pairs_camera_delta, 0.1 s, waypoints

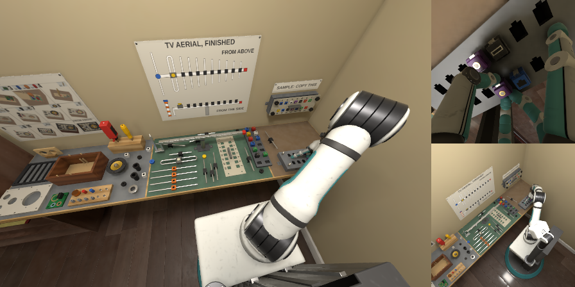R 548 93 849, -3 63 77, 17 77 -62, 23, tips 0 -21 145, 96 -31 142, 7 18 144, -7 18 144, -96 -31 143. Base. Camera 758, 0 -64 -77

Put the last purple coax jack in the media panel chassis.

position x=+0 y=-6 z=-7 rotation rx=-0.4 ry=+0.4 rz=-0.6 grip=+5 thumb thumb_x=+0 thumb_y=-2 thumb_z=-1 index index_x=+3 index_y=-1 index_z=-2 middle middle_x=+3 middle_y=+2 middle_z=+0 ring ring_x=-3 ring_y=+2 ring_z=+0 little little_x=-2 little_y=-1 little_z=-1 | base forward=+0 left=+0 turn_left=+0.0
